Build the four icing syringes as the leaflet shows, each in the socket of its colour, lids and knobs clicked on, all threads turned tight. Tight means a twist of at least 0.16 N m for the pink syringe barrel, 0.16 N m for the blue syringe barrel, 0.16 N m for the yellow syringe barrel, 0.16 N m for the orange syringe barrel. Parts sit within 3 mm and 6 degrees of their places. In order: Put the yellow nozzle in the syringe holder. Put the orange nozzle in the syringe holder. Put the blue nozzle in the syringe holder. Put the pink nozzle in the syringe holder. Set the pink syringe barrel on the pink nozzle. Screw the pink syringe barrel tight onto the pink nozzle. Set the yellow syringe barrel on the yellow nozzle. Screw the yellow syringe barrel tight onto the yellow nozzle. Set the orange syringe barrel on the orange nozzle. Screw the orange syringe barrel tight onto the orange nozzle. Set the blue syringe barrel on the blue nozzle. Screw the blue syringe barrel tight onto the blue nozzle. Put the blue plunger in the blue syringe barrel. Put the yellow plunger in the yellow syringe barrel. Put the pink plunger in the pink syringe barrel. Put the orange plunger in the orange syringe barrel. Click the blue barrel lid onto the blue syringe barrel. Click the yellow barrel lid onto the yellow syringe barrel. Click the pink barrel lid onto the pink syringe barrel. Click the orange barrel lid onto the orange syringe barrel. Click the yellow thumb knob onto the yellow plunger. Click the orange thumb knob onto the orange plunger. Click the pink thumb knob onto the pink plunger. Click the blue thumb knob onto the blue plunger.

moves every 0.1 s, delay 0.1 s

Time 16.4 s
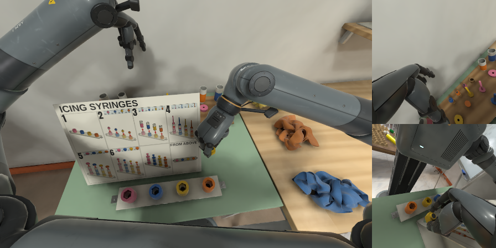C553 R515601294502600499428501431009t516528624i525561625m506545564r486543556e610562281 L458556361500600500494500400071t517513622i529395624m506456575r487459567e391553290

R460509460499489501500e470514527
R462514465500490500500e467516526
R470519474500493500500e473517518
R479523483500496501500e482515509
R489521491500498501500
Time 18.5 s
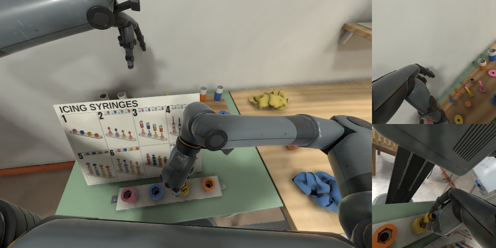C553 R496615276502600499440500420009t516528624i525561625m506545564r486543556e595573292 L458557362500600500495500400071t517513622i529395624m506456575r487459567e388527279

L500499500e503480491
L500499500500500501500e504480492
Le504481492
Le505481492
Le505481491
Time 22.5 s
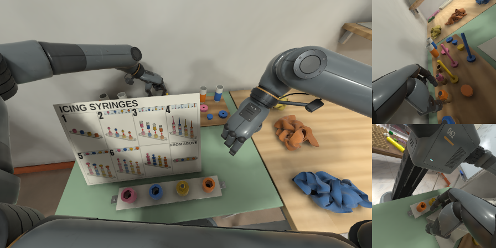C553 R546588302500600498418499443018t517522624i526570625m506544574r487540566e624545257 L464615382500600500407500462021t517479624i526428625m506456575r487460567e406535301

R551477526499511499500
R550477525499511499500
R544480522500510499500
R536484519500508499500
R526488513500505499500
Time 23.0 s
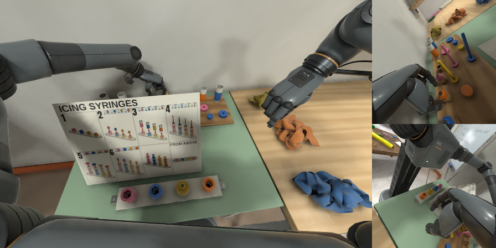C553 R570577314500600498409499459018t517523624i526570625m506544574r487540566e625539249 L464615382500600501407500462021t517479624i526428625m506456575r487460567e406535301

R517492509500503499500
R508496505500502499500
hold
hold
hold
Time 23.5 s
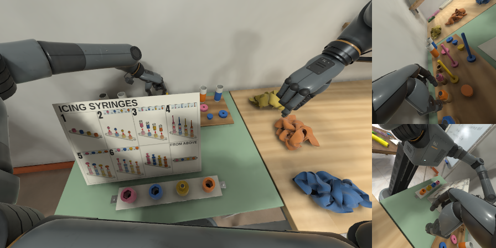C553 R575575317501600498407500462018t517523624i526570625m506544574r487540566e625539250 L464615382500600501407500462021t517479624i526428625m506456575r487460567e406535301

hold
L500503499499499500500
L500507498499499499500
L500511499500499499500
L500511499500499500500
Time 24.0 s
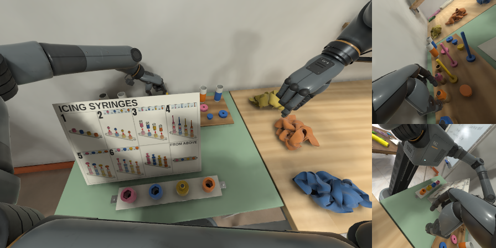C553 R575575317501600498407500462018t517523624i526570625m506544574r487540566e625539250 L464618382501600500408500461021t517479624i526428625m506456575r487460567e406537301

L500510499
L501507500t500497500i500502500
L500504500t500495500i500504500
L500502500t500495500i500504500
Lt500496500i500505500
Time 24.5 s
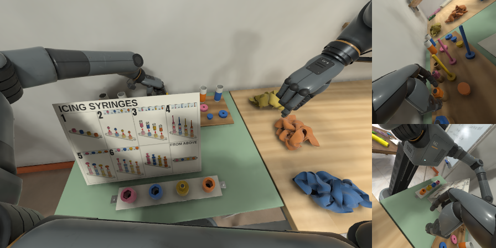C553 R575575317501600498407500462018t517523624i526570625m506544574r487540566e625539250 L464621382500600500408500460015t517475624i525432625m506456575r487460567e406538302

Lt500496500i500504500
Lt500496500i500505500
Lt500496500i500505500
Lt500498499i500503499
Lt501492498i500508497m500500497r500500497
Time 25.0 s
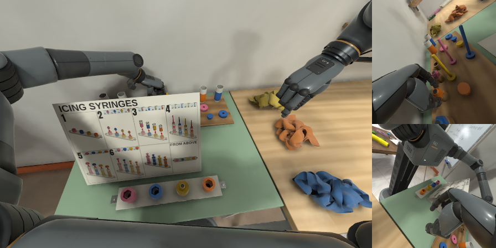C553 R575575317501600498407500462018t517523624i526570625m506544574r487540566e625539250 L464621382500600500408500460010t517472624i525436625m506456575r487460567e406538302

L500495500t502486496i499513495
L500487500t502485496i499514495m500500497r500500497e499492498
R500500499 L500476500t502485496m500500497r500500497e498486496
L501466499i499514495m500500497r500500497e498482495
L508457498m500500497r500500497e499480494
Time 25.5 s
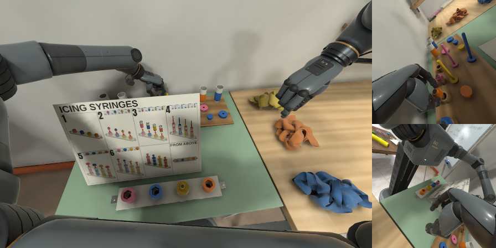C553 R575575317501600498407500462018t517523624i526570625m506544574r487540566e625539249 L464612382500600500408500460008t516471623i525437624m506456570r487460562e406534300

L517452496m500500497r500500497e502478495
L530455494500501500500e508478498
L543464490500502500500m500500497r500499497e515480502
L551475486499503500500e519483505
L554483483500505500500t504485496m500500497e521487507
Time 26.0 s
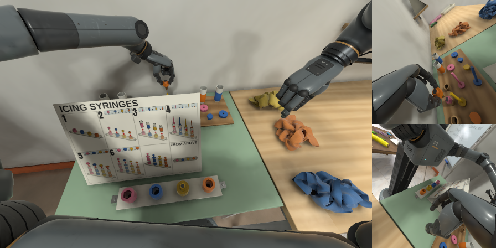C553 R575575317501600498407500462018t517523624i526570625m506544574r487540566e625539249 L485590376500600499407500464008t515471623i525437624m506456565r487459557e411523300

L554490480500508500500m500499498r500499499e522491508
L553495476500509500500e522494508
L550499472500512500500e521497508
L547501469500515499500e519501508
L542503466500517499500e517503508
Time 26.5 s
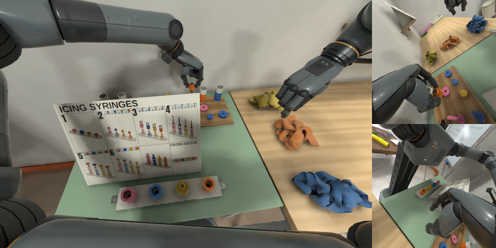C553 R575575317501600498407500462018t517523624i526570625m506544574r487540566e625539249 L513589361500600500401500486008t516471623i525437624m506455564r487458557e423520304

L537504464500519500500e515505507
L531503461500522500500e513508507
L526503458499524499500e510509506
L521503458499525499500
L516503457500525500500
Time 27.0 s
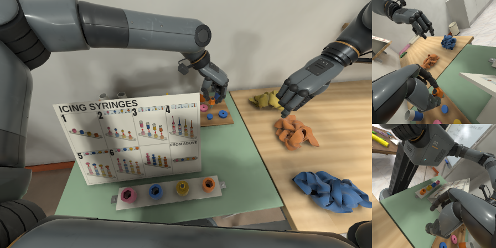C553 R575575317501600498407500462018t517523624i526570625m506544574r487540566e625539249 L527591342500600500403500525008t516471623i525437624m506455564r487458557e430523308

L511504456500526500500
L507504456499527500500e508509505
L502503457499528500500e508506504
L500503457499528500500e507505503
L497504457499528500500e507506503
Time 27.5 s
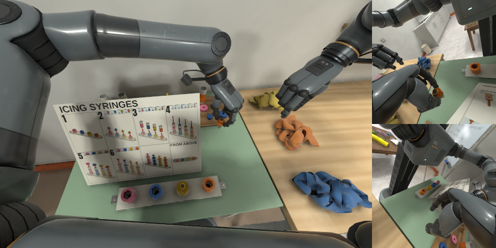C553 R575576317501600498407500462018t517523624i526570625m506544574r487540566e625539249 L530593318500600500428500570008t516471623i525437624m506455564r487458557e433528310

L494504457499528500500e507507503
L492505458500528500500e508506503
L490507458500528501500e510506503
L489509458499528501500e511506503
L488512460499527500500e511507503
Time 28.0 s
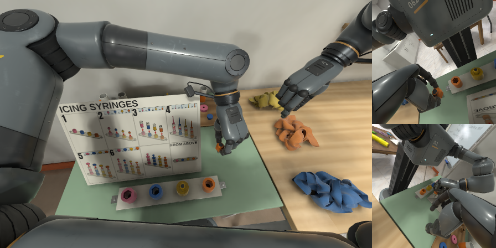C553 R575575317501600498407500462018t517523624i526570625m506544574r487540566e625539249 L524597293499600500479500598008t516471623i525437624m506455564r487458557e437531312

L487517463500525500500e510508503
L487522466500523500500e511509503
L489525475499517501500t505485496r500499500e511511503
L493525484500511501500e510510502
L497521491500506500500
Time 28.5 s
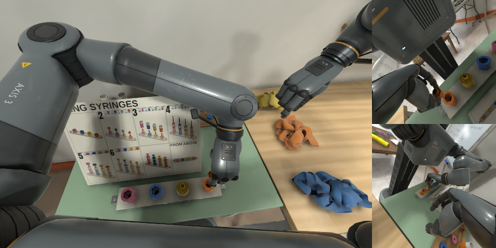C553 R575575317501600498407500462018t517523624i526570625m506544574r487540566e625539249 L519609279499600500512500599009t517471623i525437624m506455564r486457557e443535313

L499515497
L499509499
L499505500
hold
hold
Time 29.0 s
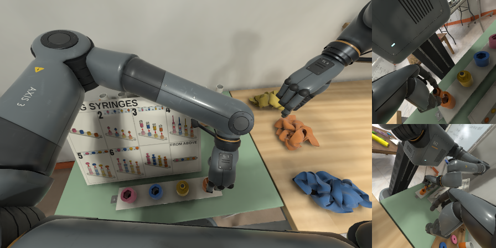C553 R575575317501600498407500462018t517523624i526570625m506544574r487540566e625539249 L518613278499600500513500599009t518471623i525437624m506455564r486457557e444538314

hold
L501504501500500501500
L501509502
L501513502499500501500
L500515501
L500514500e505505501
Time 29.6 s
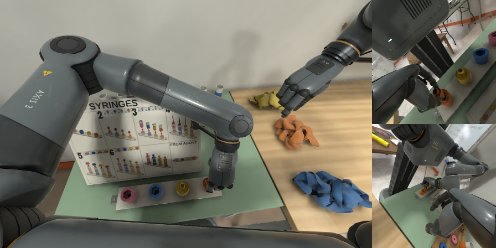C553 R575575317501600498407500462018t517523624i526570625m506544574r487540566e625539249 L519618279497600499513501599009t518471623i525437624m506455564r486457557e445541314

L500510500
L500506499
L500504500t502489497i499511497
Lt501496499i500504499
Lt500501500i500499500
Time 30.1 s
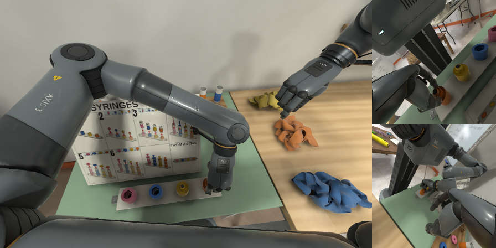C553 R575576317501600498407500462018t517523624i526570625m506544574r487540566e625539249 L519622279498600499513501599009t517471623i525436624m506455564r486457557e446543314

Lt500501500i500499500
L499499500t500501500i500498500
L499494499t500502500i500497500
L500487500
L501476501t500505500i500496500m500501504r500501503
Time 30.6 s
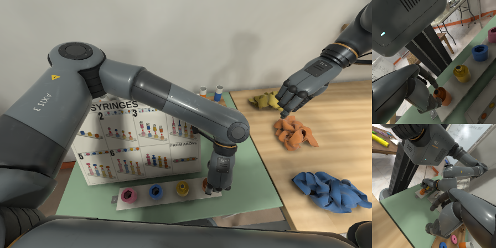C553 R575576317501600498407500462018t517523624i526570625m506544574r487540566e625539249 L519620279498600499513501599014t517474624i525433624m506455564r486457557e446542314

L501466504500499501500i500496500m500501507r500501505e496481497
L503459515500495501500m500501507r500501505e493478496
L507457528500491500500i500498500m500500506r500501505e491484497
L509464539500487500500m500500504r500501504e493490498
L509474547500484500500m500500503r500501504e494492498
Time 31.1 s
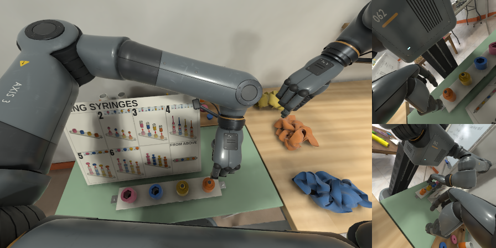C553 R575575317501600498407500462018t517523624i526570625m506544574r487540566e625539250 L522597293498600499497501600019t517478624i526429625m506456573r487459565e442533313

L508483552500481500500e496497499
L506489554501480500500e496498499
L503495554501479500500e497501500
L500497554501478500500e498503501
L496500553501478500500e495504500
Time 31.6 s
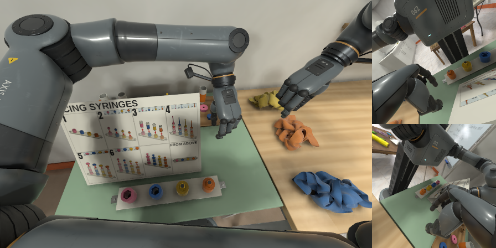C553 R575575317501600498407500462018t517523624i526570625m506544574r487540566e625539249 L524592319498600499463500593019t517478624i526429625m506456575r487459566e440532312

L492501551501478500500e494503500
L488501550501477500500e491502499
L484502548501476499500e488502499
L479502546501475499500e485501498
L474501544501475500500e483500497
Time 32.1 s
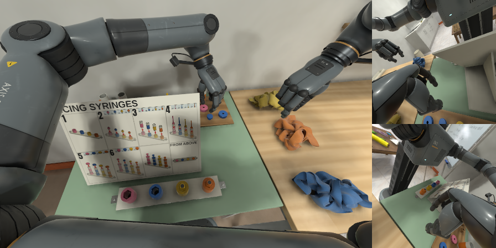C553 R575575317501600498407500462018t517523624i526570625m506544574r487540566e625539249 L517593346499600499426500567019t517478624i526429625m506456575r487459566e435534312

L470501540501476500500e480499496
L467501537501476500500e478499495
L462501534501476500500e474498492
L458501530501476500500e472497491
L456501526501477500500e471495488
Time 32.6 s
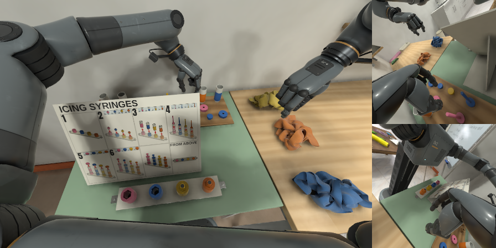C553 R575575317501600498407500462018t517523624i526570625m506544574r487540566e625539249 L498594366499600499404500527019t517478624i526429625m506456575r487459566e422533309

L454502523501478500500e472495487
L451503520501478500500e471495485
L449505517500479500500e472497484
L448508514500480499500e473499484
L447512512500481500500e475500483
